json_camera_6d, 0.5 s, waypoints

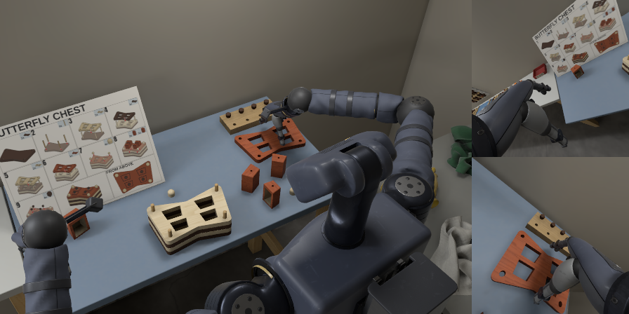R 118 -84 1635, -1 71 71, -46 -63 62, 96, tips 15 -13 123, 24 106 124, 7 106 125, -10 40 66, -22 39 59. L -383 200 1063, -1 71 71, 66 54 -53, 96, tips 15 13 123, 24 -106 124, 7 -106 126, -10 -40 66, -21 -39 60. Base. Camera 1147, 1 -71 -71
{"right": {"position": [0.118, -0.084, 1.635], "rotation": [-0.885, 0.321, -0.336, -0.465, -0.629, 0.624], "gripper": 0.096, "thumb": [0.015, -0.013, 0.123], "index": [0.024, 0.106, 0.124], "middle": [0.007, 0.106, 0.125], "ring": [-0.010, 0.040, 0.066], "little": [-0.022, 0.039, 0.059]}, "left": {"position": [-0.383, 0.200, 1.063], "rotation": [0.752, -0.463, 0.469, 0.659, 0.536, -0.527], "gripper": 0.096, "thumb": [0.015, 0.013, 0.123], "index": [0.024, -0.106, 0.124], "middle": [0.007, -0.106, 0.126], "ring": [-0.010, -0.040, 0.066], "little": [-0.021, -0.039, 0.060]}, "base": [0.000, 0.000, 0.000]}

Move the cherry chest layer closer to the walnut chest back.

{"right": {"position": [0.120, -0.058, 1.666], "rotation": [-0.885, 0.321, -0.336, -0.465, -0.629, 0.624], "gripper": 0.096, "thumb": [0.015, -0.012, 0.123], "index": [0.024, 0.106, 0.124], "middle": [0.007, 0.106, 0.125], "ring": [-0.010, 0.040, 0.066], "little": [-0.021, 0.039, 0.059]}, "left": {"position": [-0.383, 0.200, 1.064], "rotation": [0.754, -0.461, 0.469, 0.657, 0.537, -0.529], "gripper": 0.096, "thumb": [0.015, 0.013, 0.123], "index": [0.024, -0.106, 0.124], "middle": [0.007, -0.106, 0.125], "ring": [-0.010, -0.040, 0.066], "little": [-0.021, -0.039, 0.060]}, "base": [0.000, 0.000, 0.000]}
